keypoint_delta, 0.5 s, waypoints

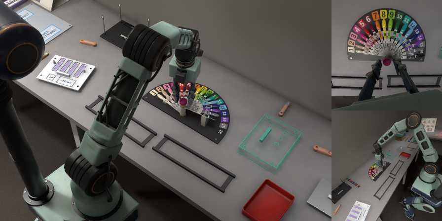R 69 1140 1037, 1 100 0, 93 -1 -37, 39. Base. Camera 1238, 0 76 65, 100 0 0

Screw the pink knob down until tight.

R500501500509499441491500558 B500500500
